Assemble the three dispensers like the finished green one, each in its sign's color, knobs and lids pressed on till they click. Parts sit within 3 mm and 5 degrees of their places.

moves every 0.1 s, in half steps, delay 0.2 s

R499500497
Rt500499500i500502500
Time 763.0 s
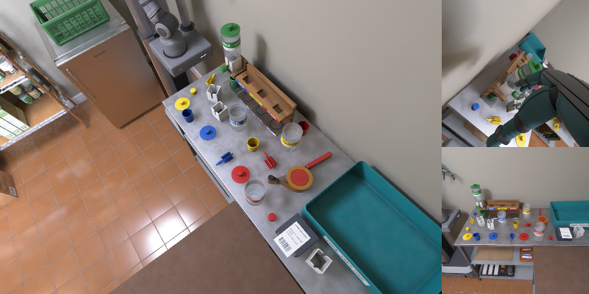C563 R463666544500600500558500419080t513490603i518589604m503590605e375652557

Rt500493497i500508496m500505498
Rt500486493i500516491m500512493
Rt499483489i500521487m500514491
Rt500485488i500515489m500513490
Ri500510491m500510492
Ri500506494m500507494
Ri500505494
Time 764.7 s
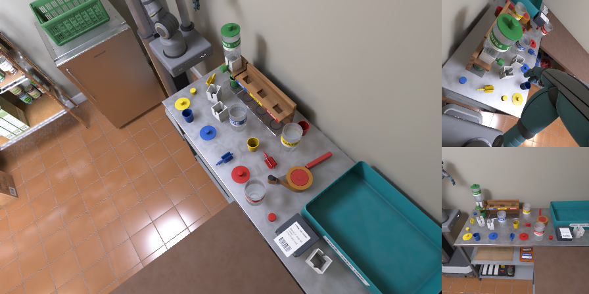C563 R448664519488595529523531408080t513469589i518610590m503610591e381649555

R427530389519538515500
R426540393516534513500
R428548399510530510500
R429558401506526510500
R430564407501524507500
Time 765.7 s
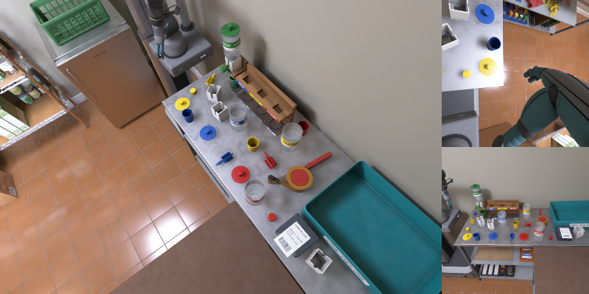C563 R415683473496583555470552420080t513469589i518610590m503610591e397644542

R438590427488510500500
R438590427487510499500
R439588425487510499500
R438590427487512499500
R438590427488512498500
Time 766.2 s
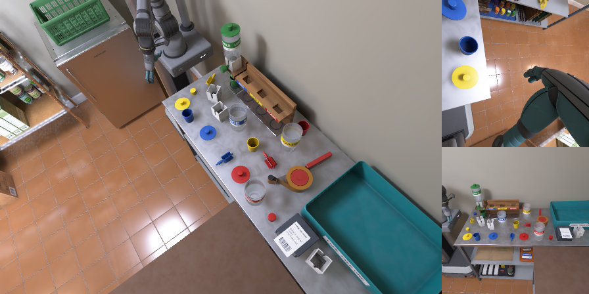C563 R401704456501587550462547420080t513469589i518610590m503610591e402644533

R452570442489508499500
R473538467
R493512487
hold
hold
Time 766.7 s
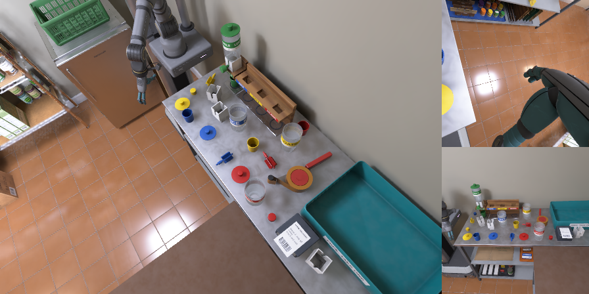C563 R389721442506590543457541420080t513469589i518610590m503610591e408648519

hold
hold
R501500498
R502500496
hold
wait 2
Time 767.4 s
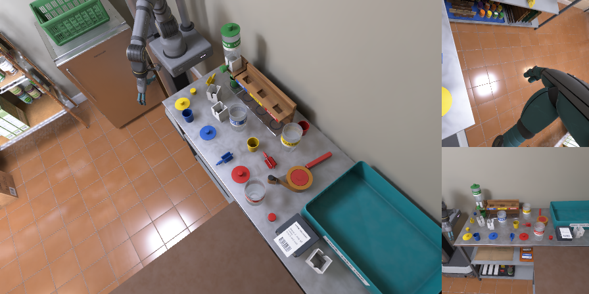C563 R389721442506590542457540419080t513469589i518610590m503610591e408648519

R500498500
R500488500e505488498
R500470500e505472498
R501454498e504456500
R501448498e500450500
R500450500e500450500
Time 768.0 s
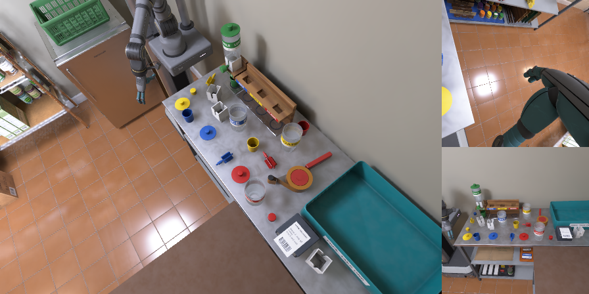C563 R389717442506590542457540419080t513469589i518610590m503610591e408646519

R500462500e501458498
hold
hold
hold
hold
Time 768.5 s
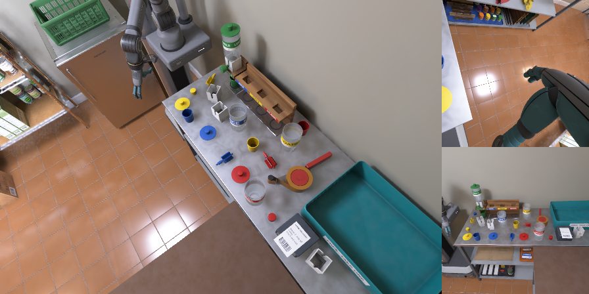C563 R389709442506590542457540419080t513469589i518610590m503610591e409636519

hold
hold
B499498502
B497493506
B495485512
B492477519
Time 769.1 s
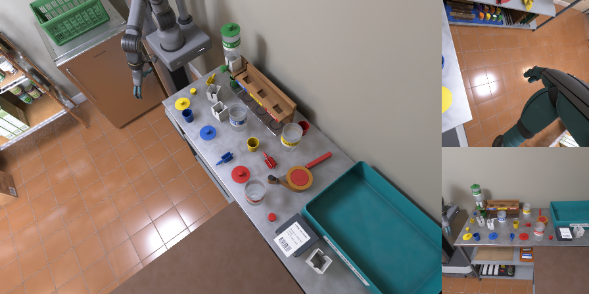C563 R389709441505590542457540419080t513469589i518610590m503610591e408636519

B490470526
B488464531
B486458536
B484451542
B483446546
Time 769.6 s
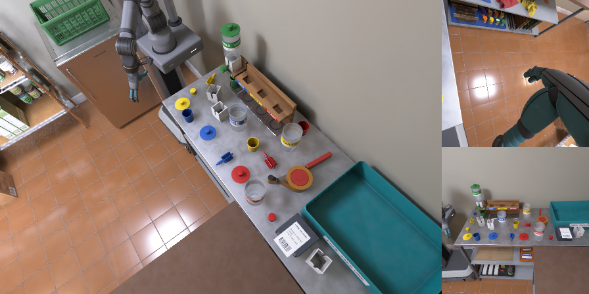C563 R384709437502590543464540416080t513469589i518610590m503610591e398636516

B482442550
B481438553
B480434556
B479432557
B478431558
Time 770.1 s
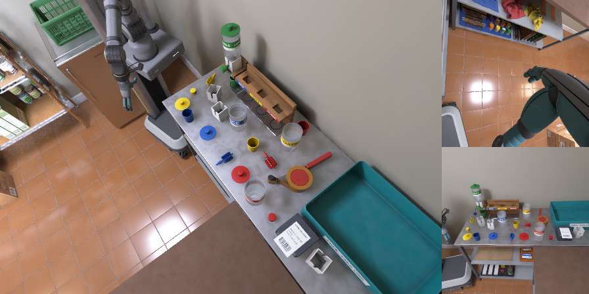C563 R375709426494590542480540411080t513469589i518610590m503610591e375636506

B479431559
B479432559
B479433558
B480434556
B481437553
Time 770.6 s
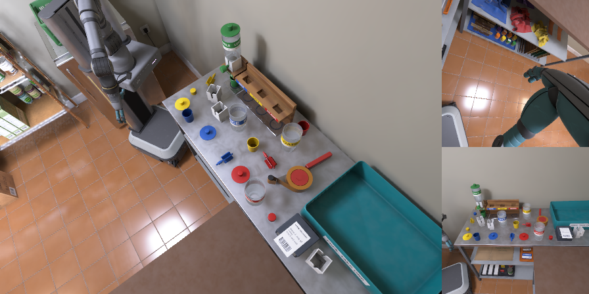C563 R367709410485590540500540409080t513469589i518610590m503610591e350636489

B481441550
B482446547
B484451542
B486457537
B488463532
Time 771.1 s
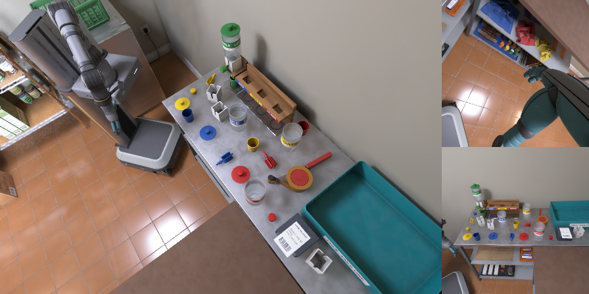C563 R363709396478590536518540410080t513469589i518610590m503610591e331636470

B490469526
B492476520
B494484514
B497492508
B500496504
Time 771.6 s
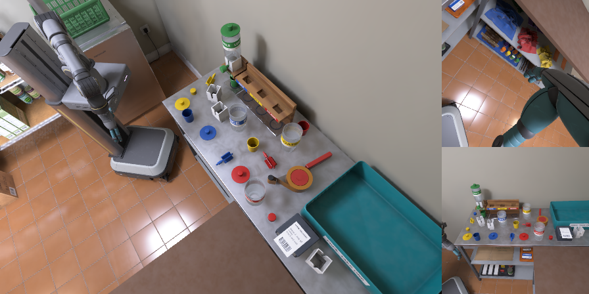C563 R362709387474590534527541413080t513469589i518610590m503610591e322636457

B504493507
B508486515
B512477525
B517469533
B521463540
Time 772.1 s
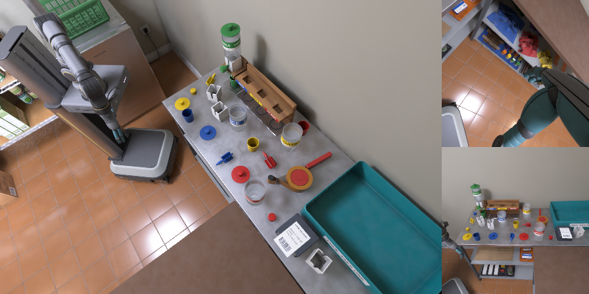C563 R367709386473591533530540414080t513469589i518610590m503610591e323636453

B524457547
B527452553
B531448558
B533444562
B535441565
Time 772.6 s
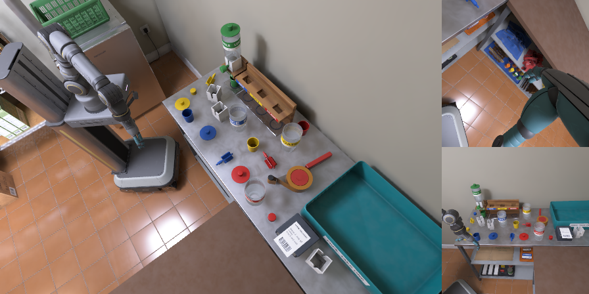C563 R389709377468590528544540420080t513469589i518610590m503610591e333636437

B536440567
B537439568
B536440568
B535441566
B534443563
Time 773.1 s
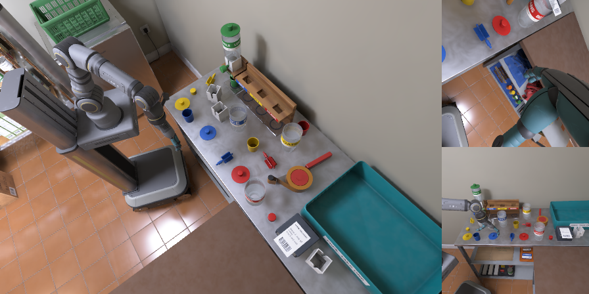C563 R425709371462590519563540433080t513469589i518610590m503610591e355636416

B532446560
B529451555
B525456549
B522461543
B518467536
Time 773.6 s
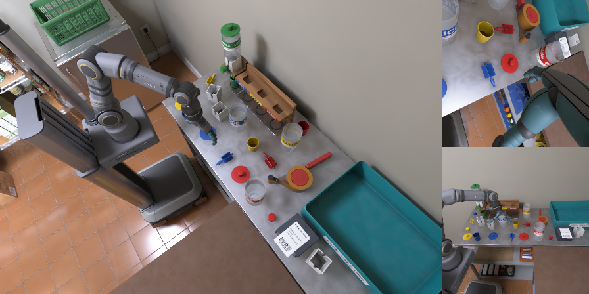C563 R457709374458590510576541449080t513469589i518610590m503610591e380636402

B514475528
B509483519
B505490511
hold
hold
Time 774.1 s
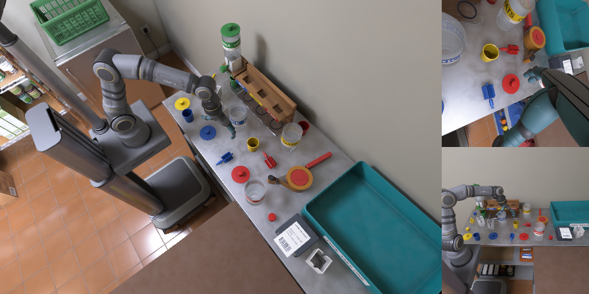C563 R472709378457590505581541457080t513469589i518610590m503610591e394636397

hold
hold
hold
R493508542505500491500
R485516585510500482500t500503503i500496503m500498503
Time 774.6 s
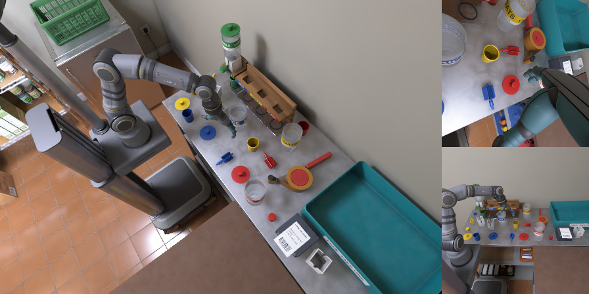C563 R472709378458590505581540458080t513469589i518610590m503610591e395636397

R478522615514500475500t500508507i500491507m500492507
R477524620514502474500t500511509i500487509m500488509
R477528620514502474500t500510507i500488509m500487509
R478532618514502474500i500488508m500487508
R478538615514500474500t500504502i500488506m500488505
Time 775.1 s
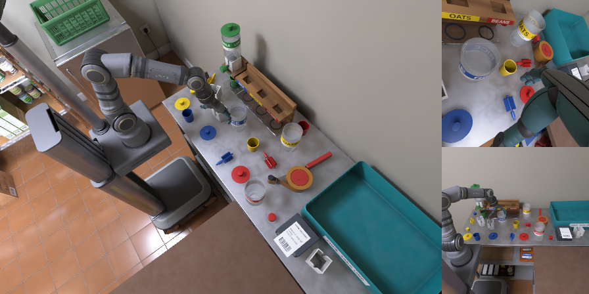C563 R469713399472595513586531460080t512477596i518600598m503602598e386633395

R478542614514500474500t500504502i500490504m500487503
R479546612514502474500t500506503m500495501
R480550610514502474500t500508504m500496501
R481556608514502474500t500507503i500496500m500497500
R480558608514502474500t500509503
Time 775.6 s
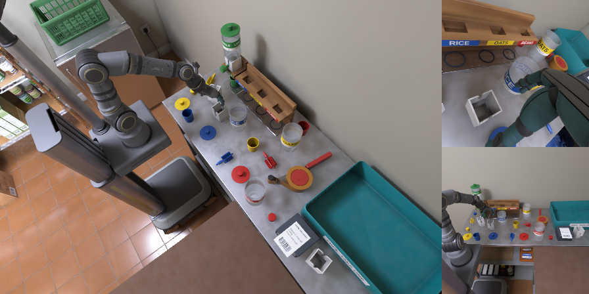C563 R465723426493597523591516462080t513485601i518586605m503586605e382633394

R480560608514502474500i500494501m500497500
R481556601516502475500t500499500i501500500m500499500
R486536570511500483500t500502500i500501500
R495514534
R502500505504500497500
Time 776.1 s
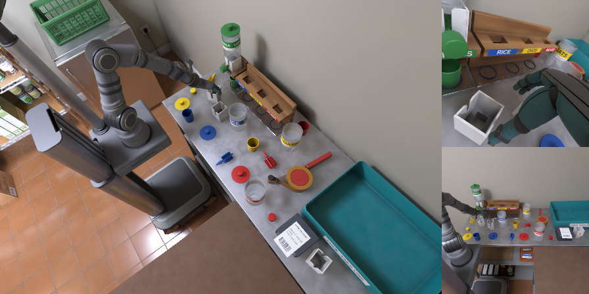C563 R460736451512594533593501462076t512493604i518581606m503582605e385636409

hold
hold
hold
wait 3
R504500497
hold
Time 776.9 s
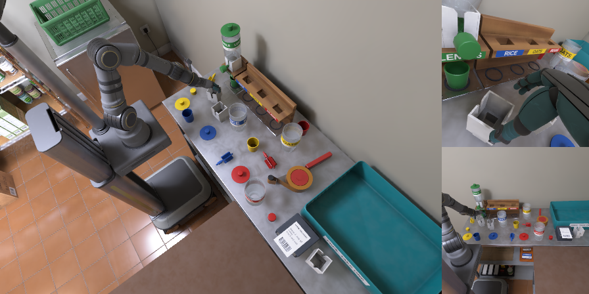C563 R460737453514593535593500462074t513496604i518583605m503582605e385637412

R502500496
hold
hold
hold
R502520508500502500500
R505540516
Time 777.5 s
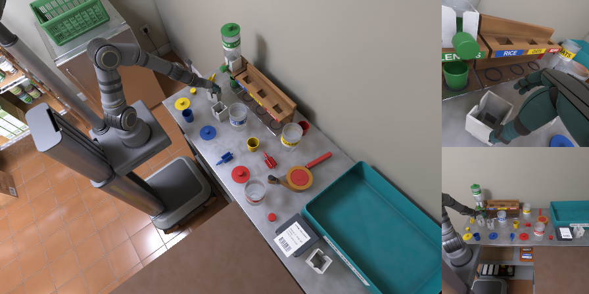C563 R460737452514593535593500462074t513496604i518583605m503582605e386637412

R506550519500504500500
R506546517
R506540515
R507536513e520522527
R504524509e518514512
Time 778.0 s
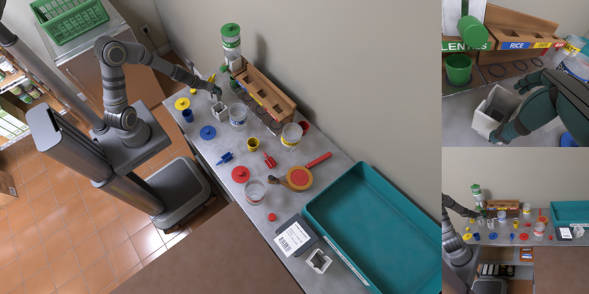C563 R461745455515593535592500460074t513496604i518583605m503582605e388641420

hold
hold
Rt500504500i500497500m500497500
Rt500506500i500495500m500495500
Rm500495500
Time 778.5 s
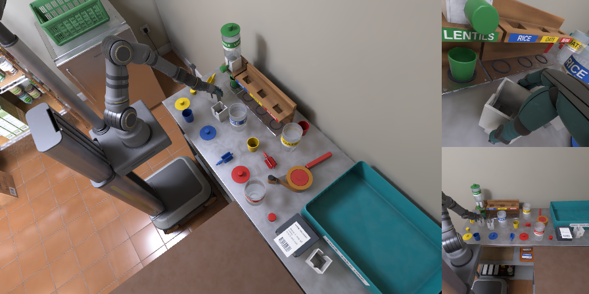C563 R461750457515593535592500460074t513496604i518582605m503582605e391644424

Rt500505500i500496500m500495500
Rt500506500i500495500m500495500
Rt500506500m500495500
Rt500505500i500495500m500495500
Rt500500501i500495500m500499500
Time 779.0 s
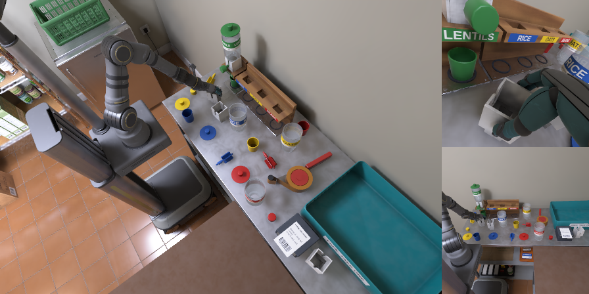C563 R461750457515593535592500460057t513504604i517575605m503574605e391644424

Rt500504500i500498500m500499500
Rt500513500i500495500m500497500
Rt501522498i500490500m500494500
Rt501522497i500487499m500493499
R503494499t501521497i500486499m500491499
R510470494500502500500
R520442488500504500500
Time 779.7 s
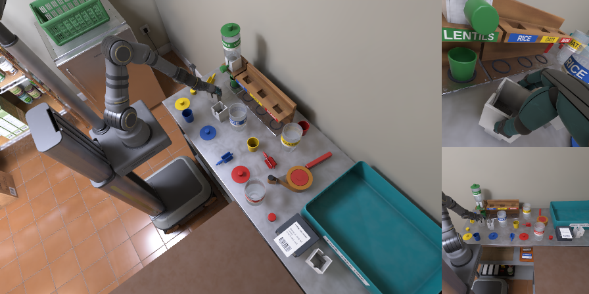C563 R461750457515593535592500460053t513508605i518573605m503573605e391644424

R540424474500512500500
R558422461500516500500
R569422454500520500500
R573424451500522500500
R572424453499522502500
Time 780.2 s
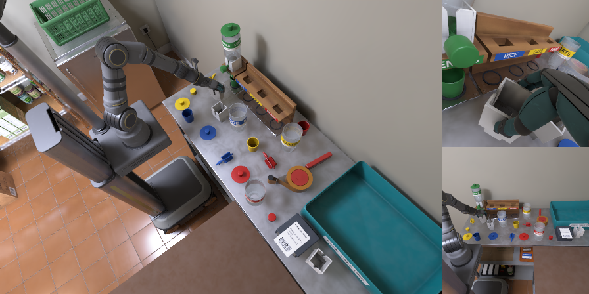C563 R468738453517593534589500455053t513507605i518572605m503573605e390639416

R574424452499522502500
R575426455500522500500
R580430455498522499500
R587438461498524499500
R596448466500524500500
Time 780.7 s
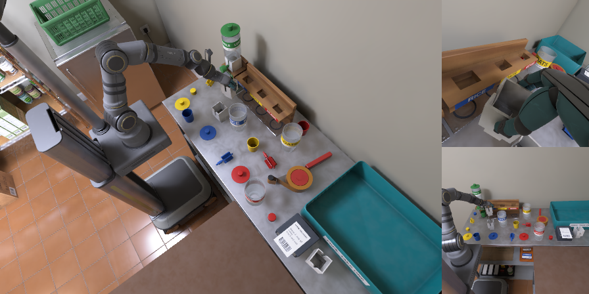C563 R485720442522593530580501440053t513507605i518572605m503573605e393638409

R603466479501524498500
R610484487501524498500
R612502500498524499500
R608510507500522500500
R574512507501514498500
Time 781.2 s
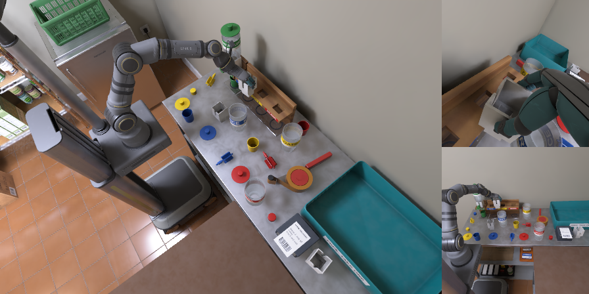C563 R507710435527593525567500426053t513507605i518572605m503573605e405645413

hold
hold
hold
hold
hold
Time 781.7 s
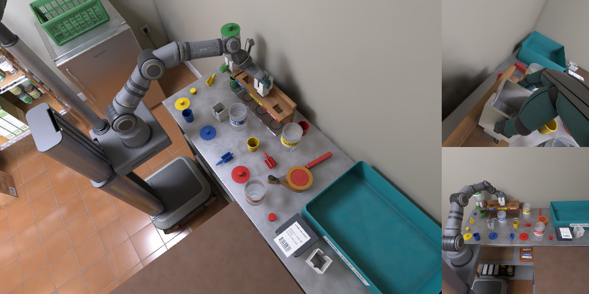C563 R522712436530593522559500419053t513507605i518572605m503573605e418657417

hold
R499498502
hold
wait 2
R497506501498502499500
R496514503498504499500
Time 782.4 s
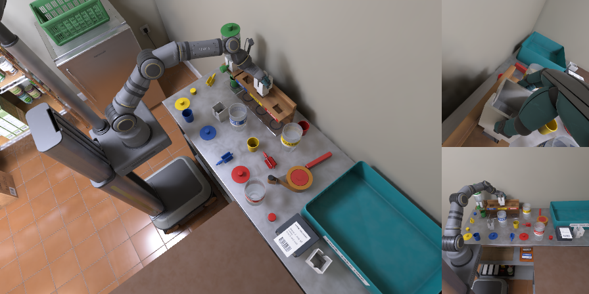C563 R521711436530593522559500419053t513507605i518572605m503573605e417657417

R496516503
R500514500
R501516498
R501520498
R500528500
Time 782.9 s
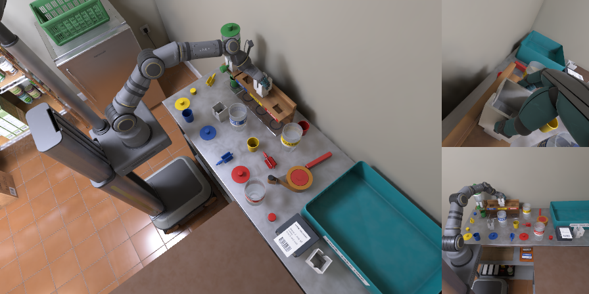C563 R521714437531593521558499418053t513507605i518572605m503573605e417658419

R500534500t502521497i499486499
R501536498
R501530498
R500518500
R498508499
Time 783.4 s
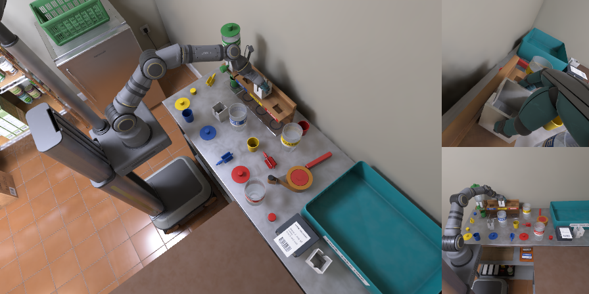C563 R521722437531593521558499418052t513507605i517572605m503573605e418660420

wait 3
Rt500511499i500493500m500496499
Rt499500500i500499500m500499500
Rt500499500i500501500m500501500
Rt500499500i500502500m500502500
Rt500499500i500502500m500502500
R500500500t500498500i500503500m500503500
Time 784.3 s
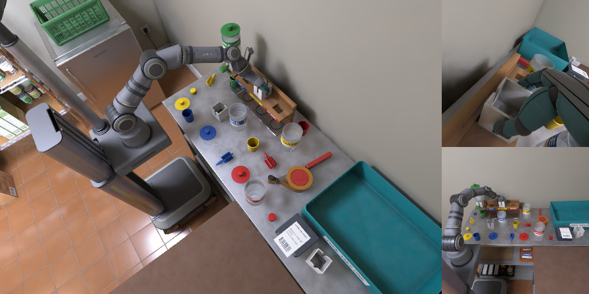C563 R521723437531593521558499418056t514505604i517574605m503574605e418660420

Rt500493500i500506500m500506500
Rt499494500i500504500m500504500
hold
hold
R497490496
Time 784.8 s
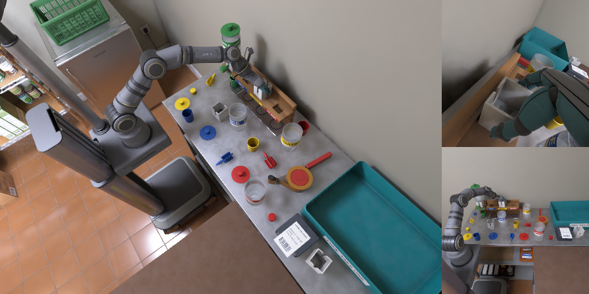C563 R521723437531593521558499418068t513499605i517580605m503580605e418660420

R492474493
R490470492
R494478494e485492510
Re486504526
Re484512537
Re486516538
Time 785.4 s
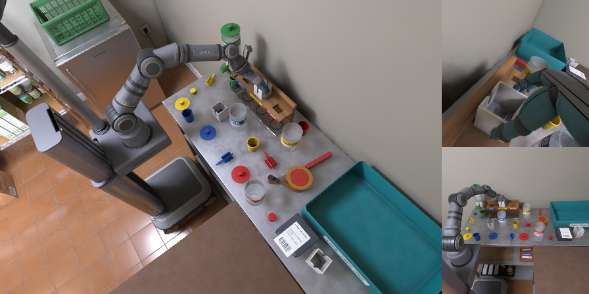C563 R520719436531593521558499418068t513499605i517580605m503580605e416658420

Re486518538
Rt500499500i500501500m500501500e487520536
R492488498t500497500i500503500m500503500
R481474494501500498500
R466462488e461464501
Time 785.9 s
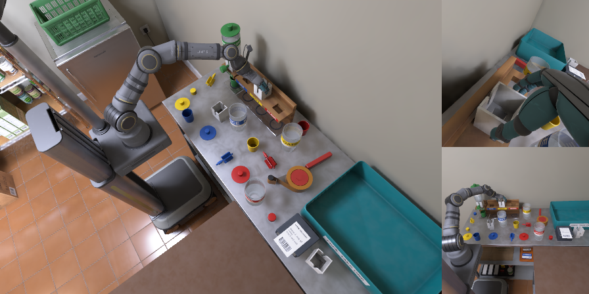C563 R520719436531593521558499418068t513499604i517580605m503580605e413661428

R453458486502498496500e448454499
R438464484502498496500
R422476480505498496500
R406488476505498496500
R397496475505498496500
